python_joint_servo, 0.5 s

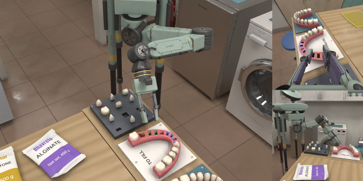R joints -68 102 73 119 117 83 -72, 797 104 88, 70 24 -67, 32 -95 0, 31. Torso joints 603. Base. Camera 1604 106 933, -75 -5 -66, -8 100 1
arm.servo_j([-1.185, 1.773, 1.273, 2.071, 2.042, 1.454, -1.250])
arm.gripper.move(0.031)
torso.move(0.603)
base.move(0.000, 0.000, 0.000)

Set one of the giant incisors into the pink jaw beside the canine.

arm.servo_j([-0.943, 1.872, 1.351, 2.132, 2.012, 1.807, -1.767])
